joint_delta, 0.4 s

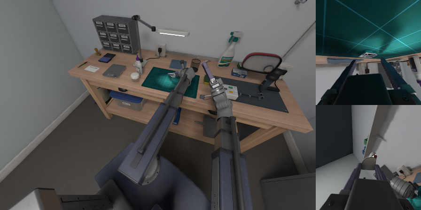R joints -24 66 53 130 -54 -65, 594 233 282, 29 81 52, 73 17 -67, 41. L joints 15 93 123 -52 -58 -112, 727 514 34, 34 78 -53, -92 40 0, 76. Torso joints 551. Camera 17 52 616, 47 42 -78, 67 -74 0

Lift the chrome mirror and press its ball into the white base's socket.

R500500500502499499490 L500500500498501501500 T480
